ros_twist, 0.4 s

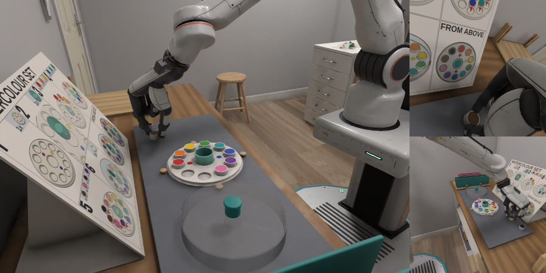R 704 -211 43, 0 0 -100, 54 -84 0, 10, tips 21 43 177, 22 87 178, 9 62 100, -14 57 88, -30 57 80. Camera 895 443 367, -42 -78 -47, -87 49 -4

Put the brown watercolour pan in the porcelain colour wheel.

twist: {linear: {x: -0.014, y: 0.129, z: 0.099}, angular: {x: 0.00, y: 0.00, z: -0.08}}
gripper: {position: 0.000}
thumb: {thumb_x: 0.000, thumb_y: 0.000, thumb_z: 0.000}
index: {index_x: 0.000, index_y: 0.000, index_z: 0.000}
middle: {middle_x: 0.000, middle_y: 0.001, middle_z: -0.011}
ring: {ring_x: 0.002, ring_y: 0.003, ring_z: -0.013}
little: {little_x: -0.002, little_y: 0.001, little_z: -0.009}
